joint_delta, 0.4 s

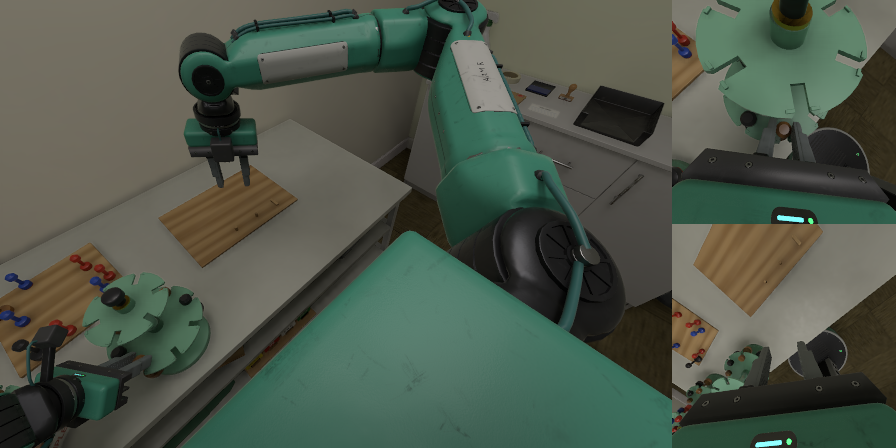R joints 106 50 -100 113 99 -82 96, 545 -208 306, 7 8 -99, -55 -83 -11, 39. L joints 92 51 -122 133 -138 39 -132, 453 114 128, 33 -47 -82, -82 -58 0, 22. Torso joints 690. Base. Camera 109 -55 676, 44 -45 -78, -71 -70 0

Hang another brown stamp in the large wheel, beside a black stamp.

R500500498500500501500500 L585493414434641379320495 B500500500
